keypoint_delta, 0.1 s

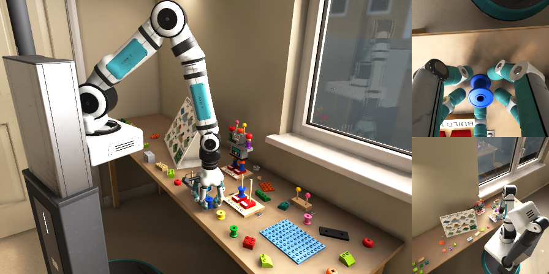R 19 597 891, -1 100 0, 40 0 92, 43, tips 0 -29 146, 28 -9 147, 17 23 147, -17 24 146, -28 -9 146. Base. Camera 619, 0 35 94, 100 -1 0

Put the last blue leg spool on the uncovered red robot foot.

R500501500504499507497499492t500504500i495502500m497496500r503496500l504501500 B500500500
